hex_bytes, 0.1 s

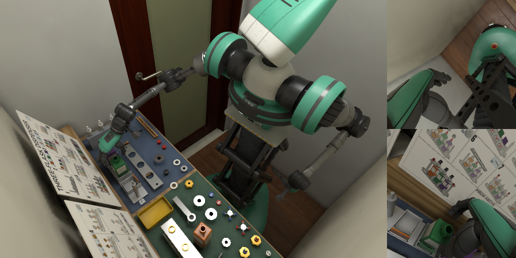R -335 845 571, -1 100 0, -76 -1 -65, 64, tips 15 6 124, 24 85 126, 6 85 125, -10 41 61, -22 40 55. L 411 1012 568, -25 56 79, -64 -71 30, 96, tips 15 12 123, 21 -106 124, 4 -106 125, -13 -107 122, -28 -104 102. Base. Camera 1846, 0 76 66, 100 0 0

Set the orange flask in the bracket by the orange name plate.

8A57DF7B5800800800536800800800800800800800800800800800800800800800800800800800800800000800800800800800800800800800800800800800800800800800800
